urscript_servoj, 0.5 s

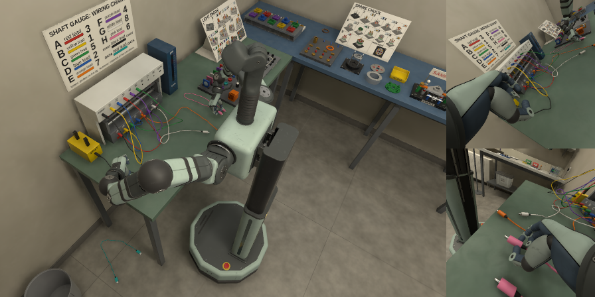R joints 105 35 -25 81 -60 -53 -73, 322 -355 891, -49 11 -86, 23 97 0, 4, tips 15 26 90, 15 49 92, 5 37 56, -9 34 50. L joints 170 45 -38 118 -38 -36 -70, 394 300 1102, 5 -41 -91, -67 66 -34, 14, tips 14 -21 90, 14 -58 91, 6 -37 62, -8 -34 55. Torso joints 808. Base. Camera -178 748 2106, 23 -57 -79, -88 -47 8
servoj([1.8368, 0.6192, -0.4297, 1.4210, -1.0434, -0.9190, -1.2687]) # right
rq_move(244) # right
set_thumb([0.015, 0.026, 0.090]) # right
set_index([0.015, 0.049, 0.092]) # right
set_middle([0.005, 0.037, 0.056]) # right
set_ring([-0.009, 0.034, 0.050]) # right
servoj([2.9584, 0.7772, -0.6577, 2.0662, -0.6549, -0.6267, -1.2222]) # left
rq_move(212) # left
set_thumb([0.014, -0.021, 0.090]) # left
set_index([0.014, -0.058, 0.091]) # left
set_middle([0.006, -0.037, 0.062]) # left
set_ring([-0.008, -0.034, 0.055]) # left
set_torso([0.808])
set_base([0.000, 0.000, 0.0000])

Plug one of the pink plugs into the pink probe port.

servoj([1.9175, 0.6452, -0.4341, 1.5131, -0.9823, -0.7957, -1.1379]) # right
rq_move(255) # right
set_thumb([0.015, 0.033, 0.088]) # right
set_index([0.016, 0.042, 0.088]) # right
set_middle([0.005, 0.037, 0.053]) # right
set_ring([-0.009, 0.036, 0.047]) # right
rq_move(213) # left
set_middle([0.006, -0.036, 0.062]) # left
set_ring([-0.009, -0.034, 0.056]) # left
set_base([0.000, 0.000, 0.0003])
